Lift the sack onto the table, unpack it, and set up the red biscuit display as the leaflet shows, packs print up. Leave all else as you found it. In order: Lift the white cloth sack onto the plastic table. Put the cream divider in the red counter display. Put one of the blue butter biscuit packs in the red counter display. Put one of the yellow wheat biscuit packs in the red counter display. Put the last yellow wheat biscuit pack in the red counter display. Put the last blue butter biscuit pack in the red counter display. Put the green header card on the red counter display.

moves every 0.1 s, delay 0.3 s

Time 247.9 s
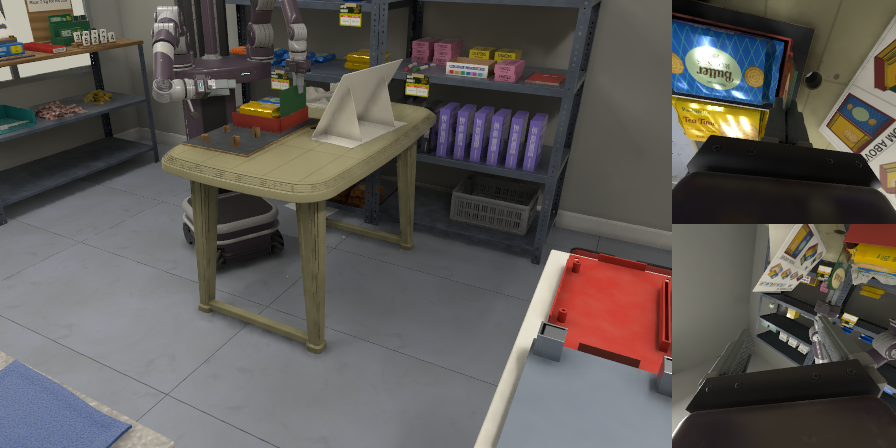C526 R408603728589504545457541581090e345564760 L460625810500600501589501455006e436513846

L499505501
L499505500
L500499500
L500498500
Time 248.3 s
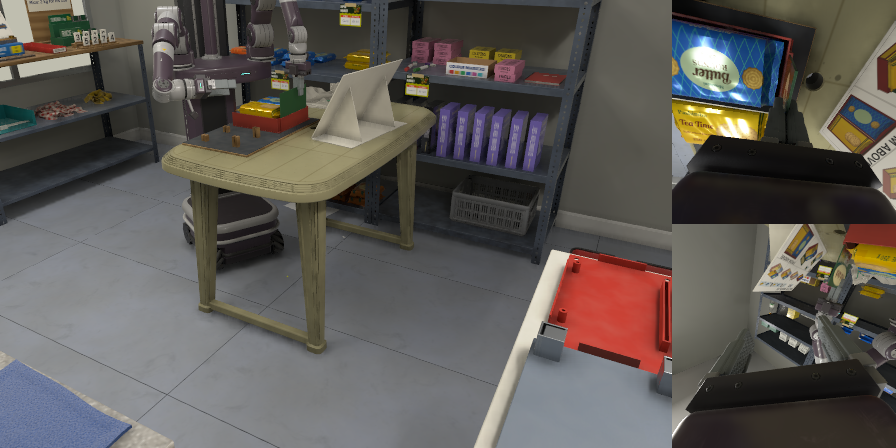C526 R408603728589504545457541581090e345564760 L460628810500600501589501455006e436514845

hold
hold
hold
hold
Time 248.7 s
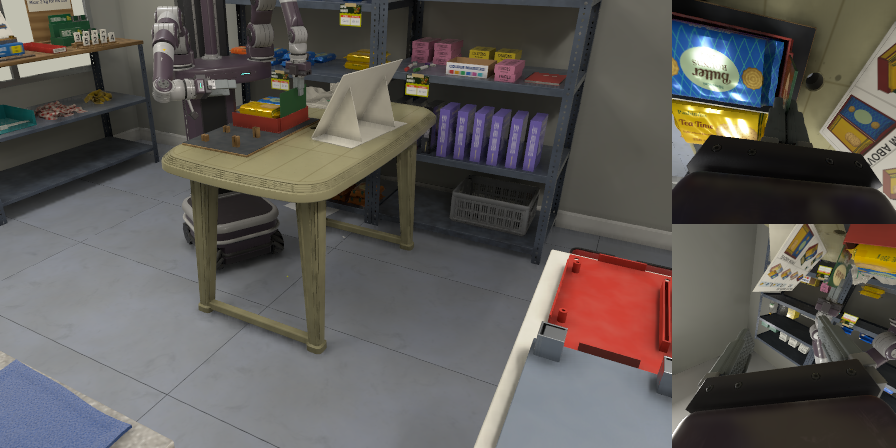C526 R408603728589504545457541581090e345564760 L460628810500600501589501455006e437514845

L499502500
L499504500
L499505500
L499504500500500499514
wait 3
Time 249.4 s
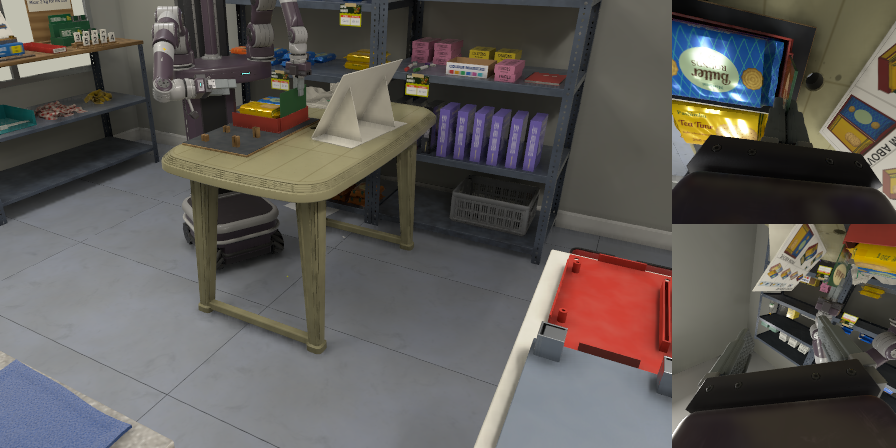C526 R408603729589505545457541581090e345564760 L460628810499600500589500455006e437515844

L500498502
L500494502
L500489501
L500480501
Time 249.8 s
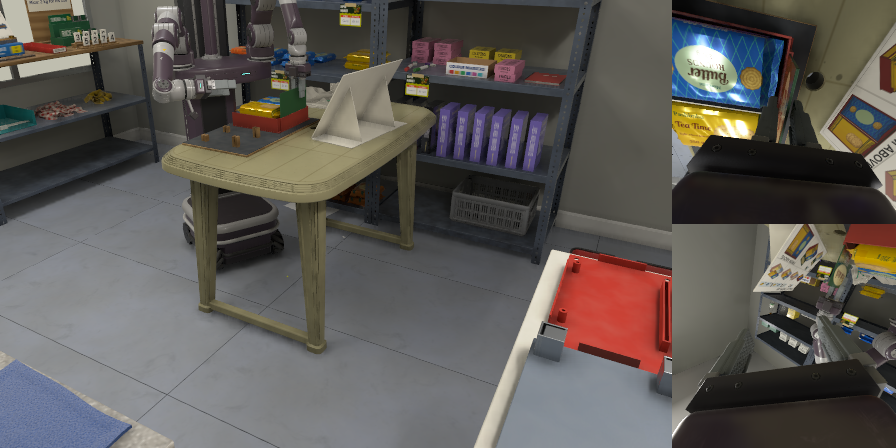C526 R408603728589504545458541581090e345564760 L459629810500600500589500455020e437515844

L500472502500500500503
L498466504497500498500
L495463508494500496512
L492461512490500494500
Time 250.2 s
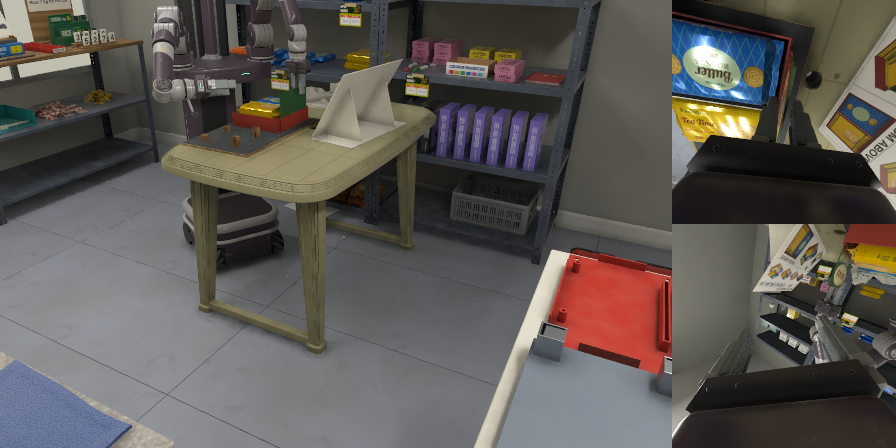C526 R408603728589504545457541581090e345564760 L459624810500600500589500455020e435512847

L491463515487500493505
L492471514489500493500
L495481510493500495500
L498490504496500498500
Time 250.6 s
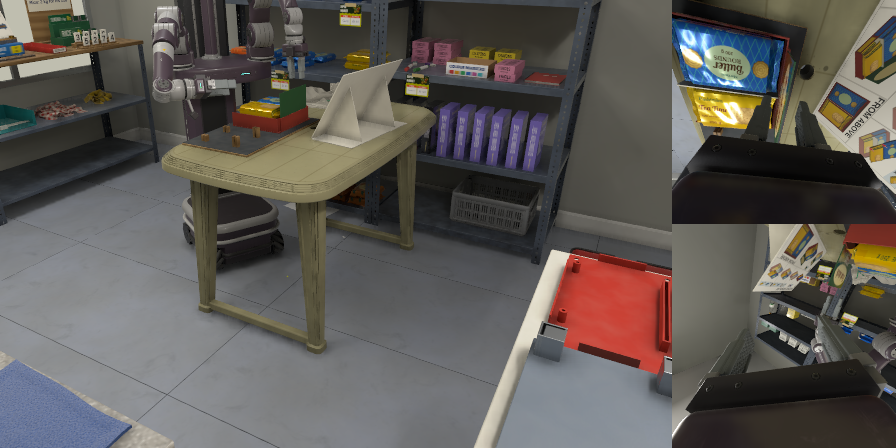C526 R408603728589504545457541581090e345564760 L458609813506599491589490456035e426504861

hold
hold
hold
hold
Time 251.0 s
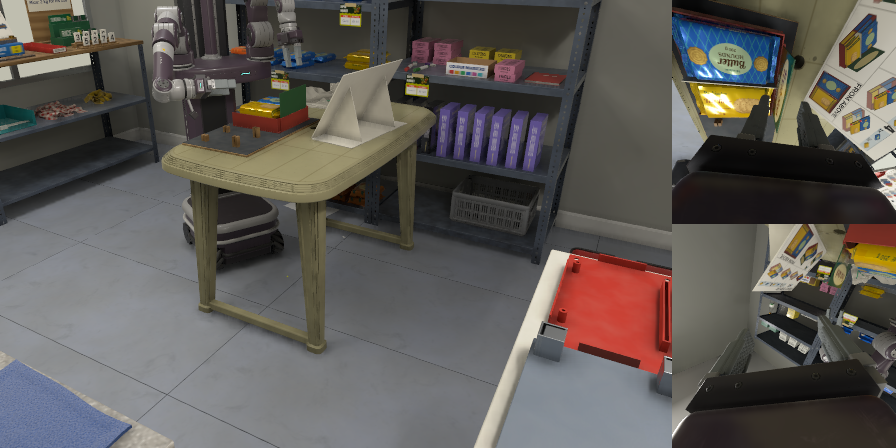C526 R407603728589504545457541581090e345564760 L455600817514597478588478458040e417500874

hold
hold
hold
hold
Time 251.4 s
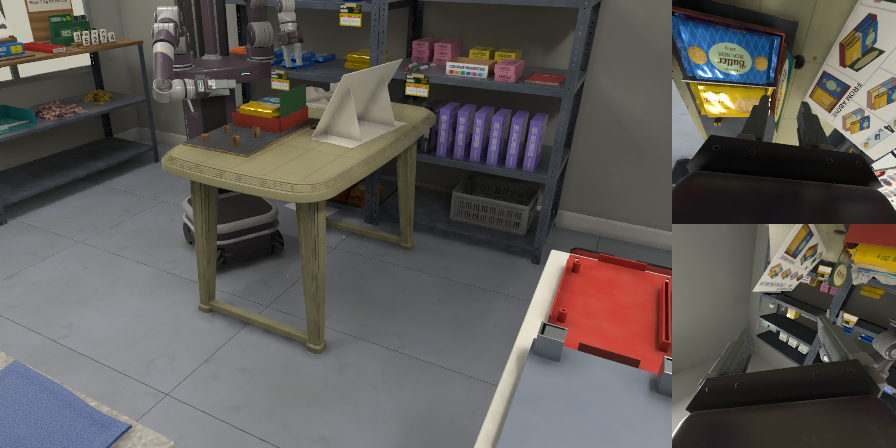C526 R408603728589504545457541581090e345564760 L455600817514597479588478458040e417500874

hold
hold
hold
hold
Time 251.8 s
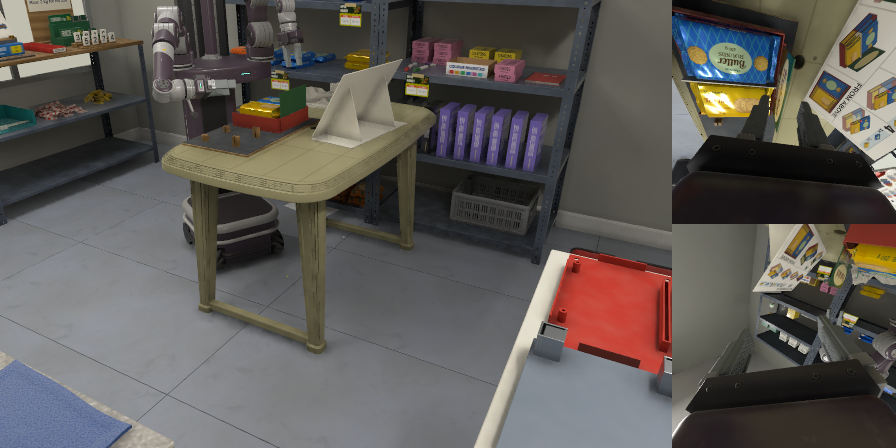C526 R408603728589504545457541581090e345564760 L455600817514597479588478458040e417500874

hold
hold
hold
hold
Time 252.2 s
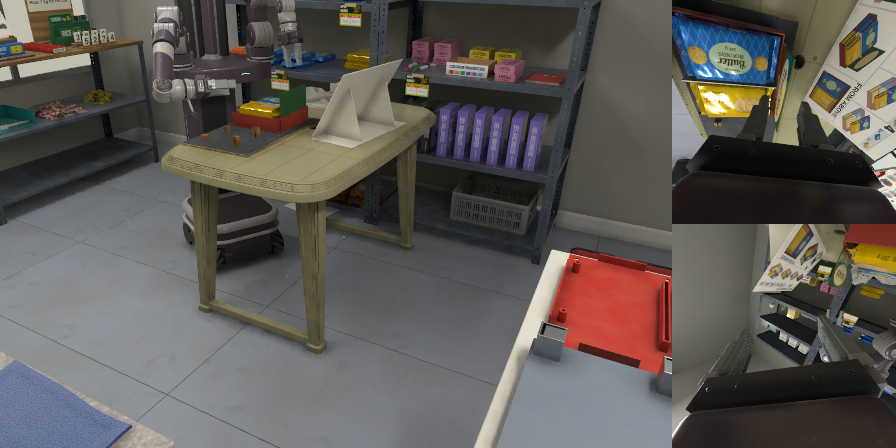C526 R408603728589504545457541581090e345564760 L455600817514597479588478458040e417500874

done
